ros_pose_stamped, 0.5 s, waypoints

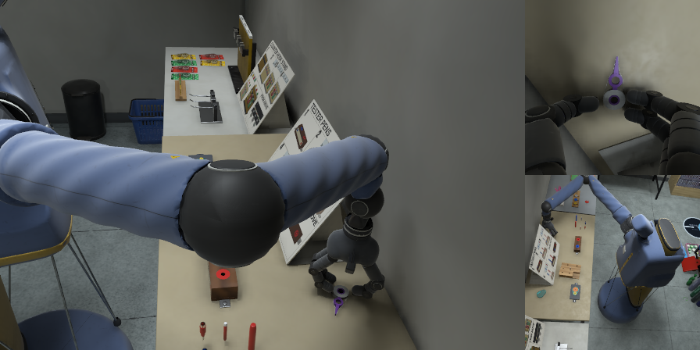R 744 -476 15, 0 0 -100, -77 64 0, 39, tips 0 -32 159, 15 30 160, -15 30 160. Base. Camera 254 -1064 797, 34 77 -55, 93 -36 7
pose: {position: {x: 0.7438, y: -0.4759, z: 0.0154}, orientation: {x: -0.426, y: 0.905, z: 0.002, w: 0.002}}
gripper: {position: 0.0389}
thumb: {thumb_x: 0.0000, thumb_y: -0.0315, thumb_z: 0.1586}
index: {index_x: 0.0152, index_y: 0.0300, index_z: 0.1599}
middle: {middle_x: -0.0152, middle_y: 0.0297, middle_z: 0.1598}
base: {forward: 0.0000, left: 0.0000, turn_left: 0.000}

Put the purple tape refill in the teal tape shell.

pose: {position: {x: 0.7446, y: -0.4759, z: 0.0051}, orientation: {x: -0.427, y: 0.904, z: 0.003, w: 0.000}}
thumb: {thumb_x: 0.0000, thumb_y: -0.0312, thumb_z: 0.1580}
index: {index_x: 0.0152, index_y: 0.0304, index_z: 0.1599}
middle: {middle_x: -0.0152, middle_y: 0.0302, middle_z: 0.1597}
